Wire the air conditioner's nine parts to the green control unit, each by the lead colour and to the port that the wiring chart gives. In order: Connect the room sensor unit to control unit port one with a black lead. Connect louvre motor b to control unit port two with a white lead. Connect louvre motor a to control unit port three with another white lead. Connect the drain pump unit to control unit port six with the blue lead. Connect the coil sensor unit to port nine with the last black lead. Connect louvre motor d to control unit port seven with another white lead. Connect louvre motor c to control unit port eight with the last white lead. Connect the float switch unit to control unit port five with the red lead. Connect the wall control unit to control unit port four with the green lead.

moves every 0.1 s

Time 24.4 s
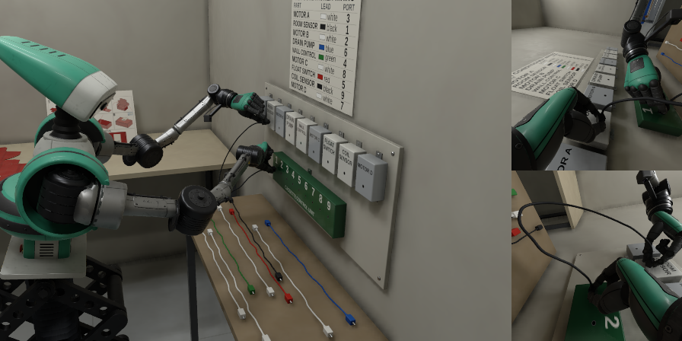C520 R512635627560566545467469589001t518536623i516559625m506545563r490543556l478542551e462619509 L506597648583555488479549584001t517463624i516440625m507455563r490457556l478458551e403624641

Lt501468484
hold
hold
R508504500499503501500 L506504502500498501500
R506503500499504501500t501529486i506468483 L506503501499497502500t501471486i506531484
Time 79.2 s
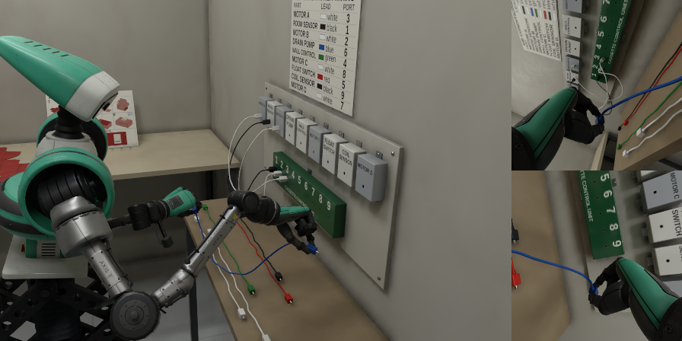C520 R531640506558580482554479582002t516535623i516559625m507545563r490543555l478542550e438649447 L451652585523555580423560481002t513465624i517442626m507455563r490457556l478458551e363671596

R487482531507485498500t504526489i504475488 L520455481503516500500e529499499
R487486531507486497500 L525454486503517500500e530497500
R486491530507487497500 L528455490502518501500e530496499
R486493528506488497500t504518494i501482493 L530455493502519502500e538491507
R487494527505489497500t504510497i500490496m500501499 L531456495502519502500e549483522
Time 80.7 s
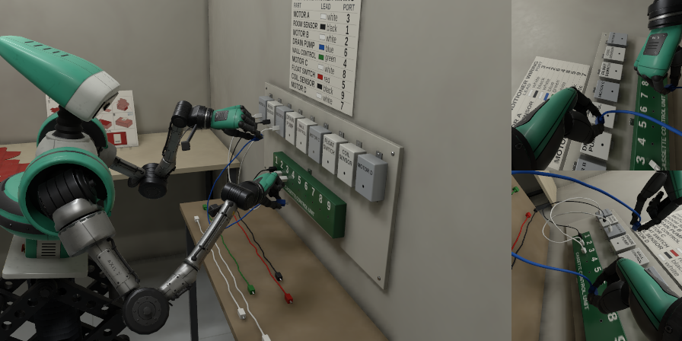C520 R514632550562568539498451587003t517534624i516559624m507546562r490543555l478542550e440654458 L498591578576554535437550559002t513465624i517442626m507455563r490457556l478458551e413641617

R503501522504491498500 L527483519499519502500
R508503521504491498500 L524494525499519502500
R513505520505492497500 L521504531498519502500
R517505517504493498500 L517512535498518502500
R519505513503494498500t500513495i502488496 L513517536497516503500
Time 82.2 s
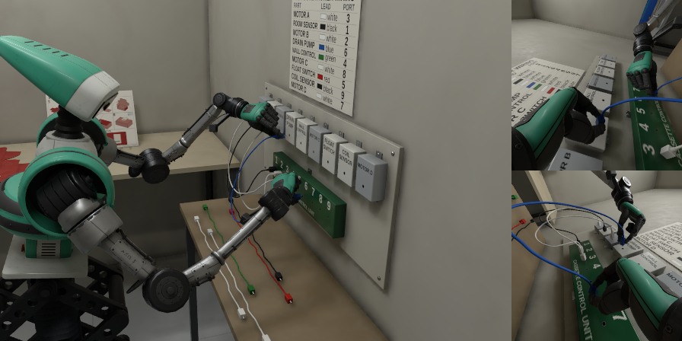C520 R527635567555558560475443578003t515534624i517559625m507545563r490543555l478542551e448650472 L515597603579561489473549583003t515466624i516442626m507455562r490457556l478458551e411633628

R501500500 L502501502501504496500
R503500500500501501500 L503501503502507493500
R504500501 L504501503
R503500501 L503500502
R503500501 L503499501500500499500t500485496
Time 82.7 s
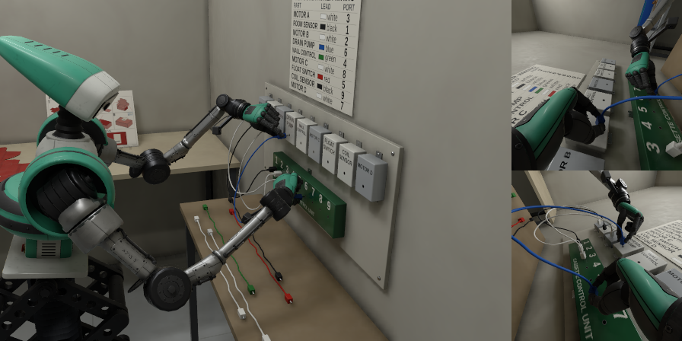C520 R528636567555559559476443579003t515534624i517559625m507545563r490543555l478542551e449650472 L517597604581556485481549585003t515466624i516442626m507455562r490457556l478458551e411633627

R503499501 L503499501
R503499501 L503500501
R503500501 L503500501
R504501500500499500500 L504500501t501482493i503518493
R505501500t502513496i501488496 L504501501t501479492i504520492
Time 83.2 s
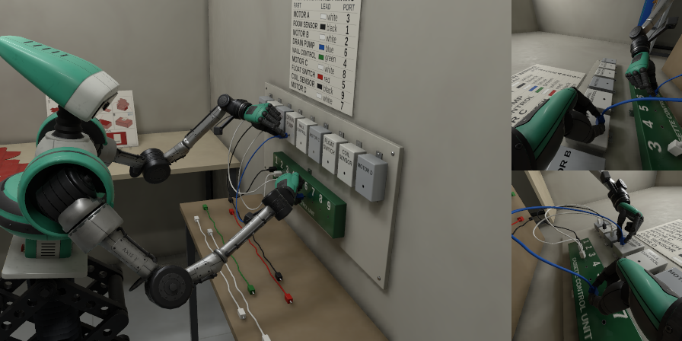C520 R529635568554559560476443578003t515534624i517559624m507545563r490543555l478542551e450649473 L518597604582556485482549585003t514466625i516442626m507455562r490457556l478458551e412633627

Rt502516495i501485495 L504501501t501476491i504523490
Rt503519493i502483493 Lt501474489i504526488
R503501500t503521492i504480492 Lt502472488i502528486
Rt503523490i505477490 Lt504470487i503529485
Rt503527488i504473487 Lt504469486i504530484
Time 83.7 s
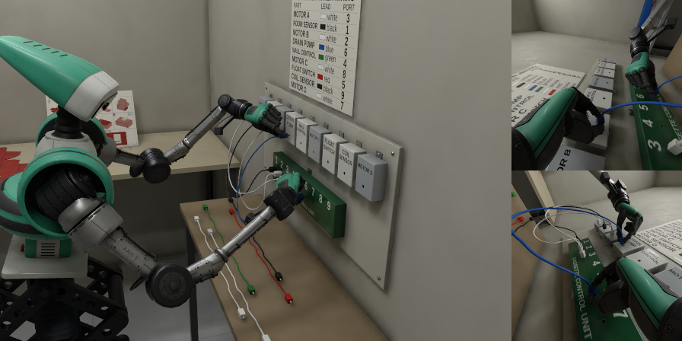C520 R530636568554559560476443578002t516535623i518559625m507545563r490543555l478542551e450649474 L518597605582556485482549585002t513465624i517442626m507455562r490457556l478458551e412632627

R504501500500498500500t503531485i504469484 L504500500500498501500t505465483i506534481
R506502498500495501500 L506500500499495504500t505464482
R507501498500495501500 L507500500499494504500
R508502499500497501500t504531485 L508501501i506535480
R508503501i506469483 L508502502
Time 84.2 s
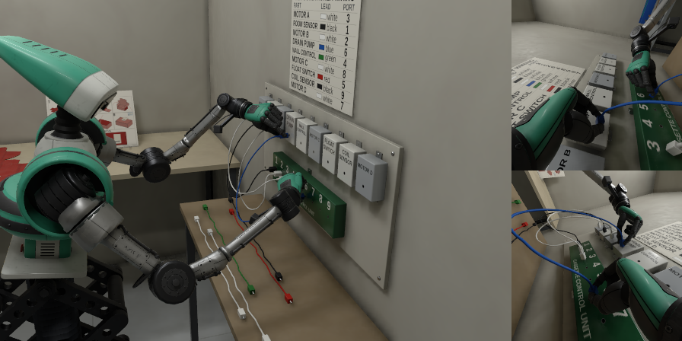C520 R530635567550559563471443577001t516536623i516559625m507545563r490543555l478542551e452647475 L518597605580559489475549583001t513465624i517442626m507455562r490457556l478458551e412632627

R509503501500499500500 L508503502
R509504501500499500500 L509504503500500499500
R510504500500499500500 L510504503500501499500
R510504500500499499500 L510504503500501499500
R510504500500498499500 L510504504501502499500
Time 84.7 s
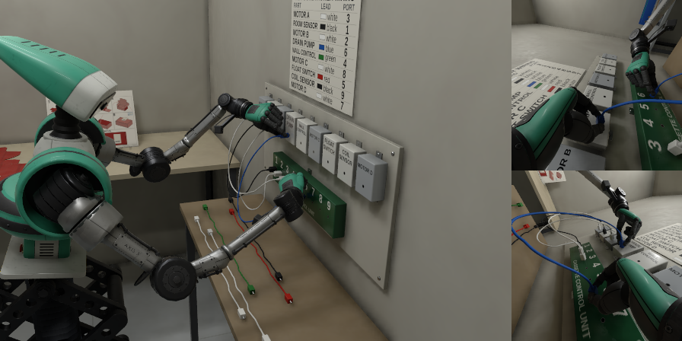C520 R531635567548559565468442575001t517536623i516559624m507545563r490543555l478542551e453646477 L519597605581558488477550584001t514465624i517442626m507455562r490457556l478458551e413631627

R510505501500500500500 L510504503500500500500
R510503502500503501500 L509503502500497501500
R510503502499504501500
R510504501499502501500
Rt502531485 L509504503
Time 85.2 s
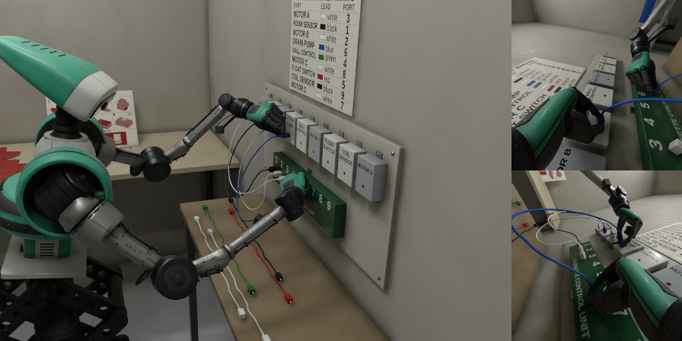C520 R532635568548559565469443576001t517536623i516559624m507545563r490543555l478542551e453646477 L520597605581558489476549584001t514465624i517442626m507455562r490457556l478458551e413631627

hold
hold
R507503501500502501500t501529486i506470484 L508503502499499501500t504467484i506534482
R505502501500504501500t500527488i505472486 L506502501t504469485i505532483
R503502501500504501500t500526488i505473487 L505502501500500501500t504470486i505531484
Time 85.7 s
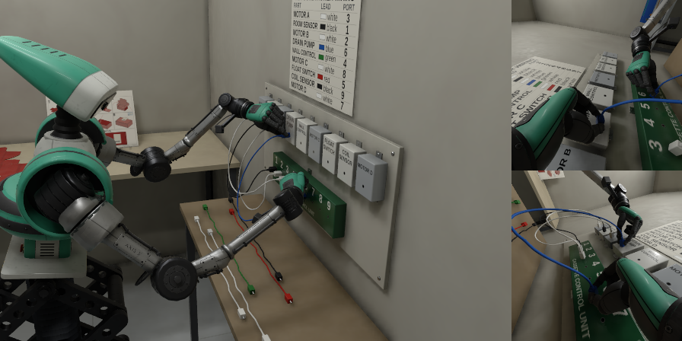C520 R532635568549559564471442576001t517536623i516559624m507545563r490543555l478542551e453646477 L520597605580559489475550583001t514465624i517442626m507455562r490457556l478458551e413631627

R502502500500504500500t500525489i505474488 L503501501500501500500t503471487i505530485
R501501500500503499500i505475488 L502501501500502499500t503472488i505529486
R500501500500503499500t501524490 L501501500501503498500
R499500500i505475489 L499500500t503473488i505528486
R498499499t501523490i505476489 L498499499500501500500
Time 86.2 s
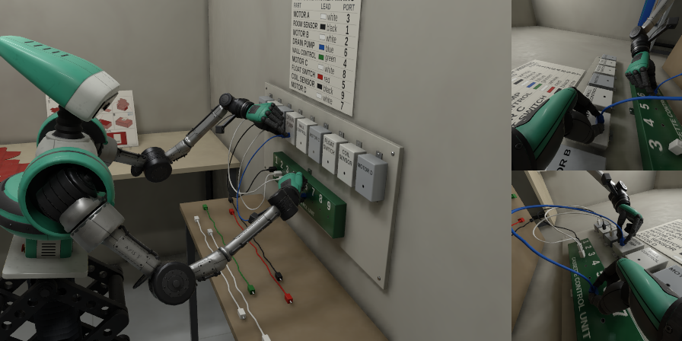C520 R531635568552559561474442577002t515535624i516559624m507545563r490543555l478542551e451648475 L519597605581558487478549584001t513465624i516442626m507455562r490457556l478458551e413631627

R498499499t501520492i504479491
Rt500512496i502486495m500501499 Lt503476490i505526488
Rt500509497i502489496 Lt503474489i505528487
Rt500512496i502487495
Rt501510497i502489496 Lt503480493i504522491
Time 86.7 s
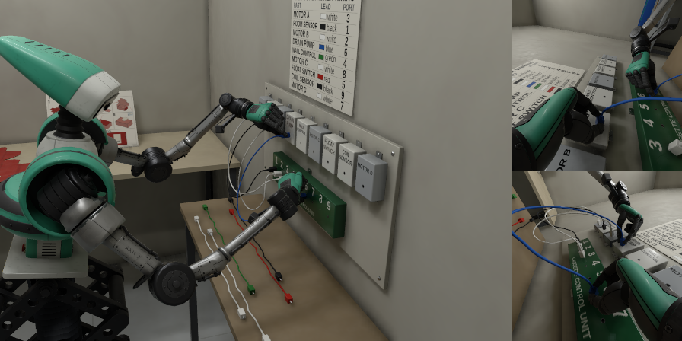C520 R531635568552559561474442578003t515534624i516559625m507546562r490543555l478542551e451648475 L519597605580558487478549584002t513465624i516442626m507455562r490457556l478458551e413631627

R499500500t500504499i500496499 L499499499t501493498i501508498
Rt501500500i499501500 L500499500t500501500i500499500
R500500500t500499500 L500500500t500501500i500499500
R500499499t500499500i500502500 L499500501t500501500i500498500
R494494494t500498500i500502500 L492495502t500502500i499498500
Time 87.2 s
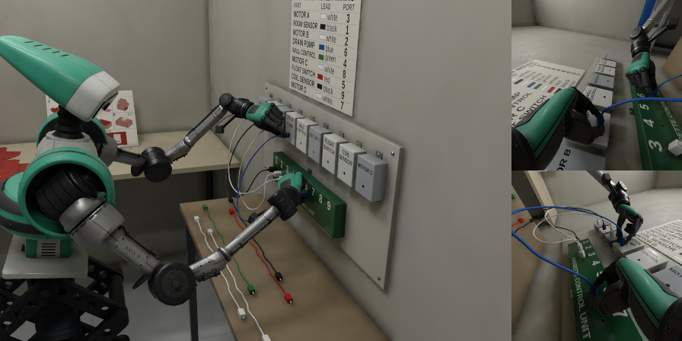C520 R531635568552559561474442578006t514532624i515562625m507546562r490543555l478542551e451648475 L519597605581558487478549584006t513468624i516439626m507455562r490457556l478458551e413631627

R487488486t500497500i500503500 L483488503t500505499i499495499m500500502r500501501l500501501
R478483479499500500500t500498500i500502500 L474485503500498501500t501504500i499495499m500503504r500501502
R470481474499500502500t501497500m500498503r500499502l500499501 L470486503501496502500t502503500m500500505r500502506l501502505
R463481470498501503500m500497508r500498506l501498505 L468488502501494502500i500499500m500502506r500501504l501501504
R459483468497501504500i500501500m500499506r500498504l500499504 L467491501501492503500m499500507r500502504l501502504
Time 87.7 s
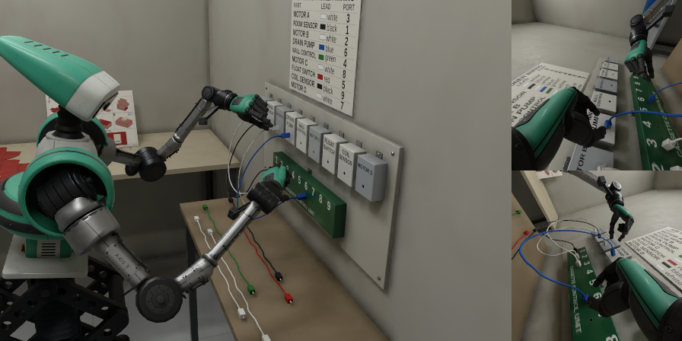C520 R517626555552562559476444579010t515529624i516564625m507543567r490541559l478540554e446649462 L505590606580559493472548583012t514472624i515433625m507457569r490459561l479460555e407633632

R457484468497501505500m500500504r500499506l500499503 L466493501501491504500r500502503l500500504e484505511
R456486467496501506500m500500502r500499505l501498503 L465495503501490505500m500499504r500501503l500500504
R459493467495503506500m500500502 L460500509501488508500
R465500468494506506500m500500502l501499502 L455506516502486510500r500500502
R474509473493509506500m499500502r500500502l500500501 L454513523501486512500r500499502
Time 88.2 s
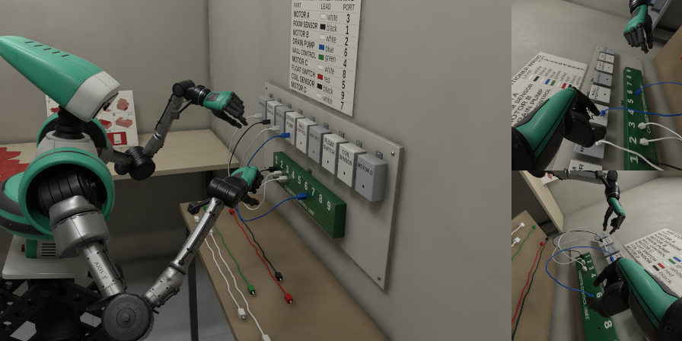C520 R496623538550571550487449585011t515528624i516565625m507543571r490540565l479538558e435648442 L484591612572569511449541575012t515472624i515434626m507457574r490461565l479461559e395635640

R483515478492511505500m499500502 L457517527500486513500
R492521483492512504500m500500502r500500501l500501501 L460521530500487513500
R497524486492512504500m500500502 L462523531500487513500e467503510
R500526488492512504500l500501501 L463524533500487514500e468503507
R503527489492513503500m500501502 L464524534500487514500e469503506
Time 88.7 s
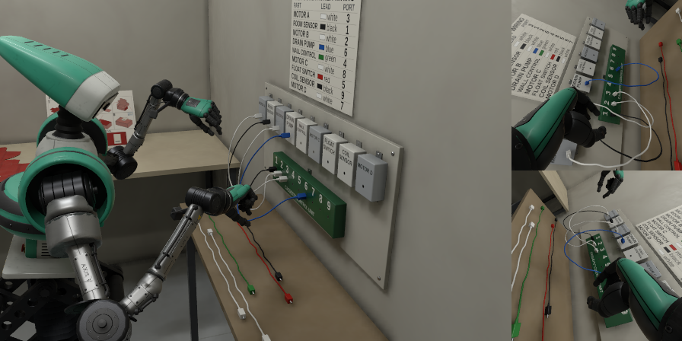C520 R493634530553579531507460591011t515528624i516565625m506543573r490540566l479539559e426646433 L464601626553581524427530561012t515472624i515434625m507457574r490460566l479461560e377636646

R505529491492514503500 L465526534500488514500e470504504
R506530492492514503500 L466527534500488514500e471506501
R506529493492513502500 L467528534500488513500e472507498
R505529494492514502500 L467530534501487513500e473509495
R502530495492515502500 L468533533501486513500
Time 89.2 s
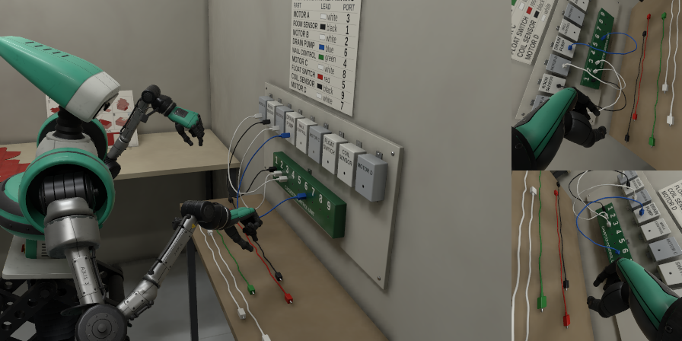C520 R496651524553585503534475590011t515528624i516565625m506544575r490540566l479539559e423650436 L443618645524591534409509540012t515472624i515434625m507457574r490460566l479461560e362641645

R500529496492515502500 L470534532502486512500
R497529498492515501500 L472538531503486511500
R493527499492516500500 L474541529504486510500
R487525502492517500500 L477545526506485508500
R481522504492518499500 L482548522509485506500
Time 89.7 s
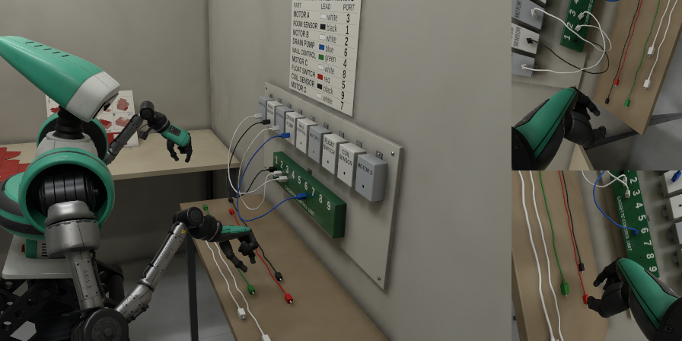C520 R493666523549584477560487579011t515528624i516565625m506544575r490540566l479539559e419658444 L429638660500590543401493515012t515472624i515434625m507457574r490460566l479461560e348648637

R474518507492518498500 L489552515511486503500
R469514510492518497500 L496554509512486501500
R472511514493518497500 L505553506513487500500
R480509516493518498500 L515551506514487499500
R496509519493518499500 L528546508513488498500e512512488
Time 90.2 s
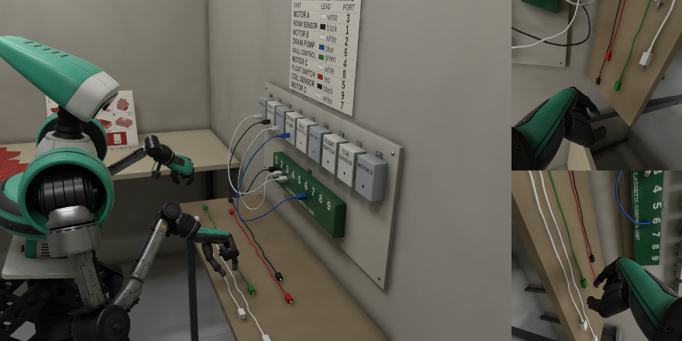C520 R480672528541577452582493557011t515528624i516565625m506544575r490540566l479539559e414667461 L431664666486579560401492488012t515472624i515434625m507457574r490460566l479461560e337655625

R512508520493517499500 L539539510511489498500e530514494
R529507520494515500500 L549527511509491498500
R541506519495513501500 L554518511506493498500
R548505518496512501500 L556511511504495498500
R549504516497510501500 L555507511503496498500
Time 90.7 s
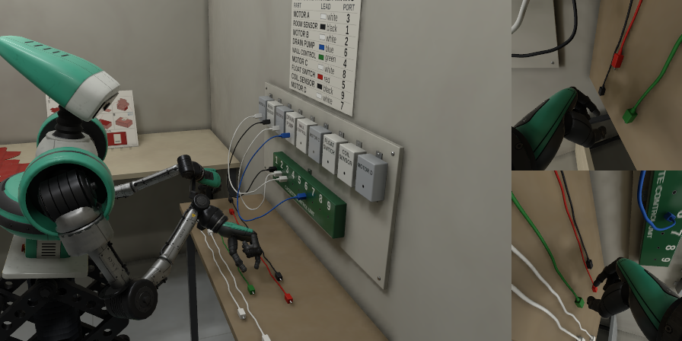C520 R497676537526572435594498534011t515528624i516565625m506544575r490540566l479539559e424666486 L456674672479572566404497472012t515472624i515434625m507457574r490460566l479461560e359660625

R543503513498508501500 L547504509503497498500
R535502510499506501500 L539503507502498498500
R527501507500505501500 L529503505502498499500
R521501506500503500500 L522502504
R517501505500502500500 L518502503501500499500
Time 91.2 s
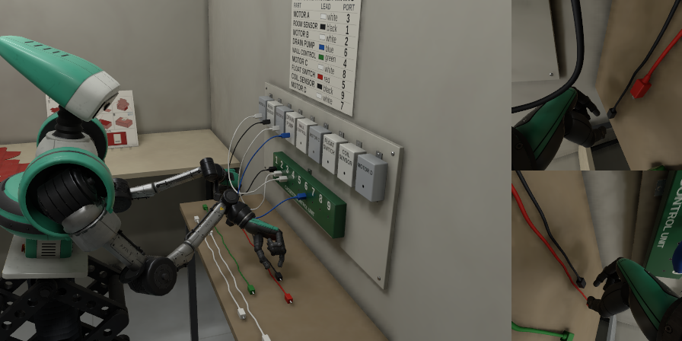C520 R512677541517571431597500525011t515528624i516565625m506544575r490540566l479539559e434659499 L471675676477570567405499468012t515472624i515434625m507457574r490460566l479461560e378659624

R514501504500502500500e513490505 L515501503501500499500
R509500502e511493501 L510500501
L504500500500500500500
R500500500
R499500500500500500500
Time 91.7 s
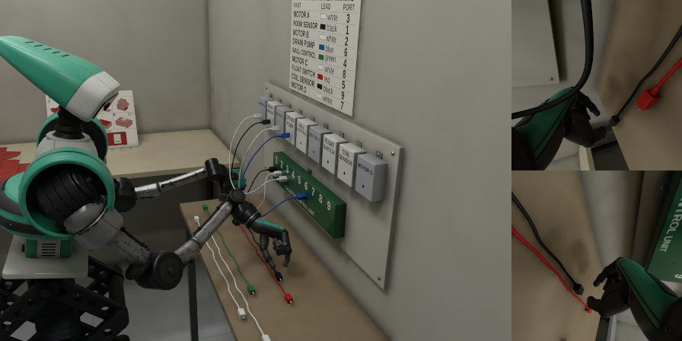C520 R516677542516571431597500523011t515528624i516565625m506544575r490540566l479539559e438656501 L476675677477570567405500467012t515472624i515434625m507457574r490460566l479461560e382658623

hold
hold
R500503501500496500500 L499504502500501500500
R499507502500491500500 L496508504500503500500
R499511501500491500500 L496512505500503500500
